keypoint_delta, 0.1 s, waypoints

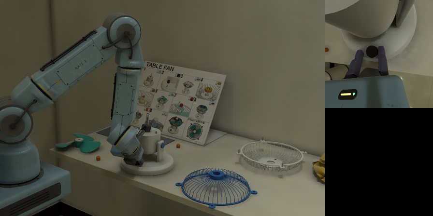R -65 689 1559, 26 72 64, 92 1 -38, 37. Camera 735, 1 30 95, 100 -2 0

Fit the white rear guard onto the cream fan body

R499488494503499501503498501
